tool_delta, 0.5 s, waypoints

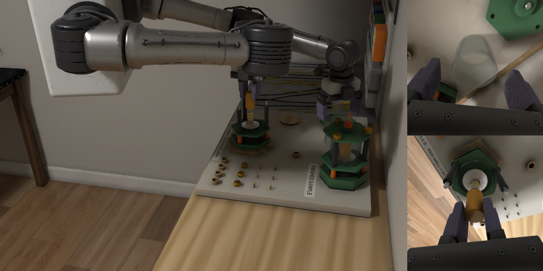R 102 530 1198, 0 100 -1, 89 0 -46, 25. L 360 602 1195, 0 100 0, 97 0 25, 94. Base. Camera 728, -3 48 88, 100 6 0

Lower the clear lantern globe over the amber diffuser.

R500500536501499500496 L501500525500499500500 B500500500
